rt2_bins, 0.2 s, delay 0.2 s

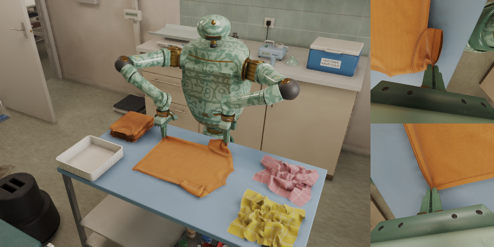R 389 -141 35, 3 1 -100, 100 1 3, 3. L 327 192 63, 4 0 -100, -100 -1 -4, 3. Base. Camera 1613 669 1001, -75 -41 -52, -48 88 -2

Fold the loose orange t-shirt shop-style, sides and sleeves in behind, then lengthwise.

0 136 128 134 127 135 128 248 148 128 141 128 135 128 242 128 128 128
